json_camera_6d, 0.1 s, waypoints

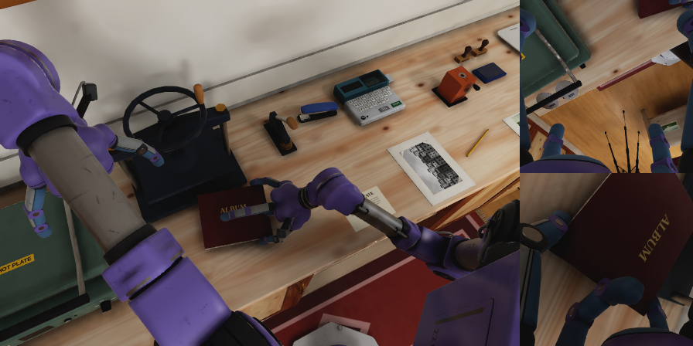R 4 128 1007, -64 34 70, -19 -94 28, 155, tips 0 -71 189, 140 0 161, -2 104 181, 26 0 113. L -280 35 611, 0 50 87, 77 -55 32, 195, tips 0 110 179, 110 0 179, 0 -110 179, -110 0 179. Camera 979, 0 -51 -86
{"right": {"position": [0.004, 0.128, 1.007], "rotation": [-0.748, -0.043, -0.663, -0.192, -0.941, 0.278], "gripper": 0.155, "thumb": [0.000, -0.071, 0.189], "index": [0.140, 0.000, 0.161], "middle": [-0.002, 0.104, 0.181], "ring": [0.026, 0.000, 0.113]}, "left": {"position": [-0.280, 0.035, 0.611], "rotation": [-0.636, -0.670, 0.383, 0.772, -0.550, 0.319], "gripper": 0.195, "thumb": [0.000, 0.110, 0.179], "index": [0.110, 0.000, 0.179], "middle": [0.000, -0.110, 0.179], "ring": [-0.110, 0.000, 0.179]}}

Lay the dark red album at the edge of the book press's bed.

{"right": {"position": [-0.014, 0.124, 1.008], "rotation": [-0.757, -0.065, -0.650, -0.149, -0.952, 0.268], "gripper": 0.141, "thumb": [0.000, -0.051, 0.188], "index": [0.140, 0.000, 0.161], "middle": [0.000, 0.080, 0.186], "ring": [0.025, 0.000, 0.114]}, "left": {"position": [-0.280, 0.035, 0.611], "rotation": [-0.635, -0.670, 0.383, 0.772, -0.550, 0.318], "gripper": 0.195, "thumb": [0.000, 0.110, 0.179], "index": [0.110, 0.000, 0.179], "middle": [0.000, -0.110, 0.179], "ring": [-0.110, 0.000, 0.179]}}
